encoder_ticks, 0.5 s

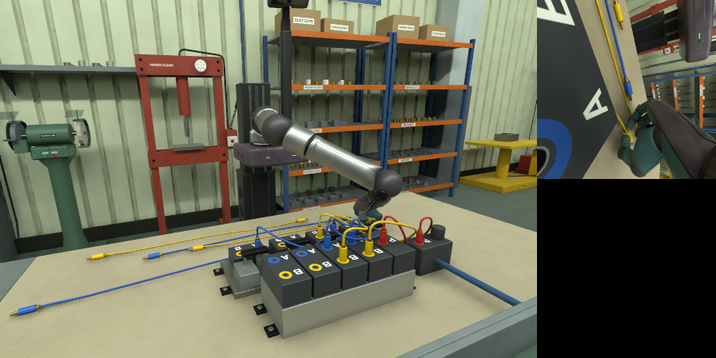R joints 16 93 64 62 145 -88 11, 492 210 820, -12 55 -83, -98 -21 1, 0, tips 18 36 106, 18 60 108, 7 44 67, -10 40 60, -21 39 54. Torso joints 744. Base. Camera 1193 -436 1212, -90 35 -25, 37 93 -3
2225,3103,2777,2753,3699,1041,2168,0,18,36,106,18,60,108,7,44,67,-10,40,60,-21,39,54,744,0,0,2048

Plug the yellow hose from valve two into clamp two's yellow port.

2240,3066,2793,2780,3712,1024,2187,0,20,56,92,23,37,93,7,44,62,-10,41,56,-21,41,50,744,0,0,2048
